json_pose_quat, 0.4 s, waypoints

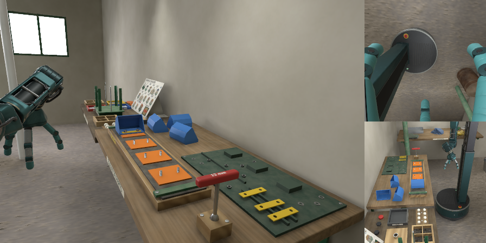R 111 245 940, 0 1 -100, 90 -44 -1, 148, tips 0 -84 152, 73 42 152, -73 42 152. Base. Camera 276 -554 1242, 37 89 -26, 93 -38 4
{"arm": {"position": [0.111, 0.245, 0.940], "rotation": [0.003, -0.850, -0.527, 0.000], "gripper": 0.148, "thumb": [0.000, -0.084, 0.152], "index": [0.073, 0.042, 0.152], "middle": [-0.073, 0.042, 0.152]}, "base": [0.000, 0.000, 0.000]}

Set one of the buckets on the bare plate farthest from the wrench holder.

{"arm": {"position": [0.113, 0.245, 0.939], "rotation": [0.004, -0.850, -0.527, 0.002], "gripper": 0.147, "index": [0.072, 0.042, 0.152]}, "base": [0.071, 0.005, 0.150]}
